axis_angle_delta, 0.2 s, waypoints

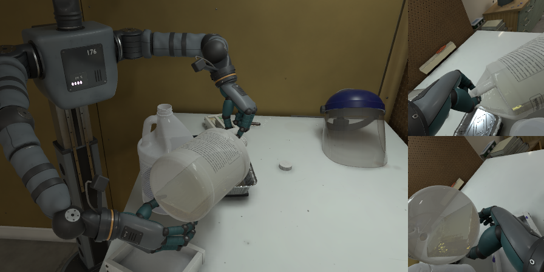R 605 -41 134, -23 95 -23, 95 17 -26, 73, tips 15 3 124, 21 91 126, 4 90 125, -12 91 122, -27 92 108. L 551 186 220, 2 -23 -97, -96 -29 5, 0, tips 15 -41 123, 17 -49 122, 6 -45 63, -10 -43 55, -22 -42 51. Camera 1076 -379 643, -66 58 -48, 66 75 1

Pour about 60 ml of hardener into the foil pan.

right position: 0.1 0.3 0.0; rotation: -0.30 0.75 -0.58 1.0; gripper: 7.3; thumb: 1.2 0.0 0.0; index: 0.0 0.0 0.0; middle: 0.0 0.0 0.0; ring: 0.0 0.1 0.0; little: 0.0 0.1 0.0
left position: 0.0 -0.3 0.0; rotation: 0.89 -0.31 -0.34 1.5; thumb: 1.4 -3.9 -2.5; index: 0.5 2.3 -1.0; ring: 0.0 0.1 0.0; little: 0.1 0.1 0.0
